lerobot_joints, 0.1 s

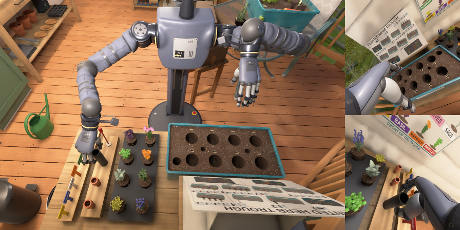R joints 57 57 -47 90 47 -75 43, 627 -412 957, 1 0 -100, 95 -32 1, 45, tips 15 17 124, 24 77 125, 6 77 125, -10 40 66, -21 39 60. L joints 111 48 -75 116 82 -97 66, 484 169 1191, 0 0 -100, -100 0 0, 96, tips 15 12 123, 21 -106 124, 4 -106 125, -13 -107 122, -28 -104 102. Torso joints 680. Base. Camera 945 -121 1699, -57 5 -82, 4 100 4
{"right_j1.pos": 56.6, "right_j2.pos": 57.4, "right_j3.pos": -46.9, "right_j4.pos": 89.6, "right_j5.pos": 47.2, "right_j6.pos": -75.2, "right_j7.pos": 42.6, "right_grip.pos": 47, "right_thumb_x.pos": 15.2, "right_thumb_y.pos": 16.8, "right_thumb_z.pos": 124.1, "right_index_x.pos": 23.6, "right_index_y.pos": 77.1, "right_index_z.pos": 125.5, "right_middle_x.pos": 6.0, "right_middle_y.pos": 77.4, "right_middle_z.pos": 125.1, "right_ring_x.pos": -10.4, "right_ring_y.pos": 40.1, "right_ring_z.pos": 66.1, "right_little_x.pos": -21.3, "right_little_y.pos": 39.3, "right_little_z.pos": 59.5, "left_j1.pos": 111.2, "left_j2.pos": 47.9, "left_j3.pos": -74.9, "left_j4.pos": 115.8, "left_j5.pos": 81.9, "left_j6.pos": -97.5, "left_j7.pos": 66.0, "left_grip.pos": 100, "left_thumb_x.pos": 15.1, "left_thumb_y.pos": 12.0, "left_thumb_z.pos": 123.1, "left_index_x.pos": 21.1, "left_index_y.pos": -105.7, "left_index_z.pos": 124.2, "left_middle_x.pos": 4.0, "left_middle_y.pos": -106.2, "left_middle_z.pos": 125.3, "left_ring_x.pos": -12.5, "left_ring_y.pos": -106.9, "left_ring_z.pos": 121.5, "left_little_x.pos": -28.1, "left_little_y.pos": -104.4, "left_little_z.pos": 102.2, "t1.pos": 679.8, "forward.pos": 0.0, "left.pos": 0.0, "turn_left.pos": 0.0}

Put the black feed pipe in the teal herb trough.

{"right_j1.pos": 56.6, "right_j2.pos": 57.4, "right_j3.pos": -46.9, "right_j4.pos": 89.6, "right_j5.pos": 47.3, "right_j6.pos": -75.3, "right_j7.pos": 42.6, "right_grip.pos": 42, "right_thumb_x.pos": 15.2, "right_thumb_y.pos": 21.8, "right_thumb_z.pos": 124.1, "right_index_x.pos": 23.6, "right_index_y.pos": 73.2, "right_index_z.pos": 125.5, "right_middle_x.pos": 6.0, "right_middle_y.pos": 73.4, "right_middle_z.pos": 125.0, "right_ring_x.pos": -10.5, "right_ring_y.pos": 40.2, "right_ring_z.pos": 66.2, "right_little_x.pos": -20.8, "right_little_y.pos": 38.5, "right_little_z.pos": 59.6, "left_j1.pos": 111.2, "left_j2.pos": 47.9, "left_j3.pos": -74.9, "left_j4.pos": 115.8, "left_j5.pos": 81.9, "left_j6.pos": -97.4, "left_j7.pos": 66.0, "left_grip.pos": 100, "left_thumb_x.pos": 15.1, "left_thumb_y.pos": 12.0, "left_thumb_z.pos": 123.1, "left_index_x.pos": 21.1, "left_index_y.pos": -105.7, "left_index_z.pos": 124.2, "left_middle_x.pos": 4.0, "left_middle_y.pos": -106.2, "left_middle_z.pos": 125.3, "left_ring_x.pos": -12.5, "left_ring_y.pos": -106.9, "left_ring_z.pos": 121.5, "left_little_x.pos": -28.1, "left_little_y.pos": -104.4, "left_little_z.pos": 102.2, "t1.pos": 679.8, "forward.pos": 0.0, "left.pos": 0.0, "turn_left.pos": 0.0}
